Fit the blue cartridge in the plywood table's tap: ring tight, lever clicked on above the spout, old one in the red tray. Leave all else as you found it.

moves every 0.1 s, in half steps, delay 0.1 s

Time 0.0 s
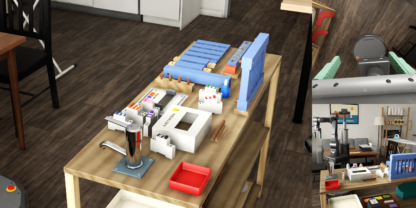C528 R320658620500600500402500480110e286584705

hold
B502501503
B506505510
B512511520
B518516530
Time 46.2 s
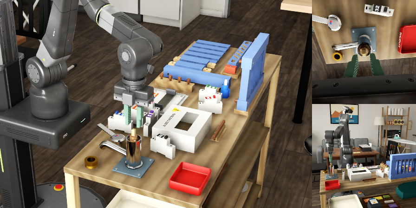C528 R488691580500600500591500459027e439596650

hold
R499518503
R499536503
R501538502
R499530503499500498500
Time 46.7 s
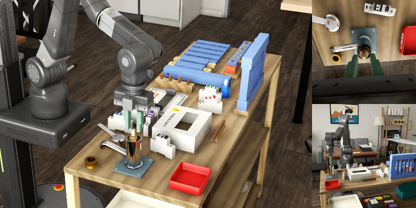C528 R488697580499600500591500459027e440597648

R497516503
R498502501
hold
R499498503500500500473
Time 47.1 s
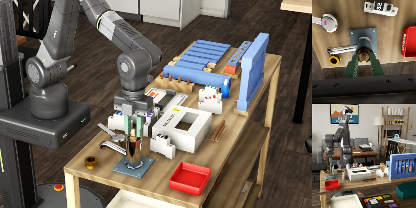C528 R488699580500600500591500459027e441598648

hold
hold
hold
hold
hold
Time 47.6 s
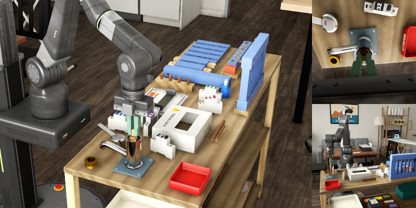C528 R488699580500600500591500459009e441598648

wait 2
R498490501
R498478501
R498460501
R499442503
R499422503
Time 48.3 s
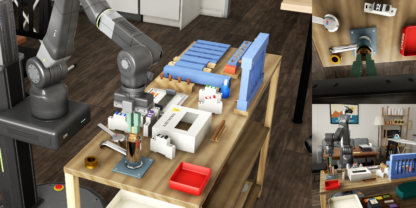C528 R488693580500600500591500459009e439596650

R503402501
R515418495500506500500
R536464487501512502500
R561492474501522502500
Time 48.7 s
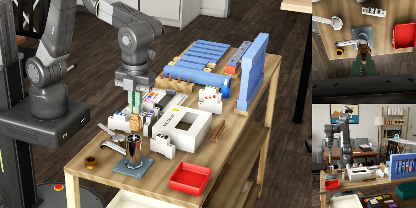C528 R492678578500600500589500455009e438596651

R578498468500532500500
R583502466499536498500
R583510466499538498500
R583518464500538500500
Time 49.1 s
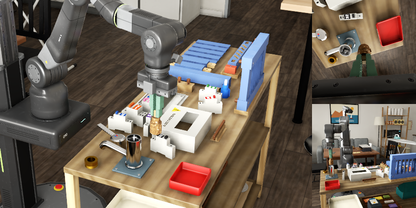C528 R509679571500600500575500434009e452606642

R581524467500536500500
R578534468499536498500
R572544470499536498500
R561558474499536498500
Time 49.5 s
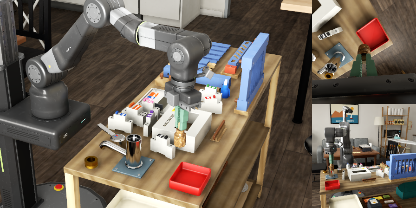C528 R527686563500600500554500416009e466622633

R548568481500536500500
R528560490500526500500
R511546496499514498500
R500522500
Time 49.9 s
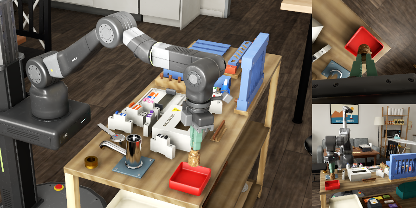C528 R534699560500600500536500407009e473632629

R498506501
R499498503
hold
R499500503
R499514503
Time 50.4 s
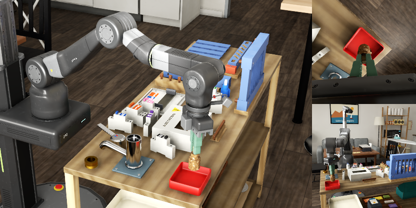C528 R534701559501600500536500407009e473632629

R499532503
R501546502
R501548502
R499538503
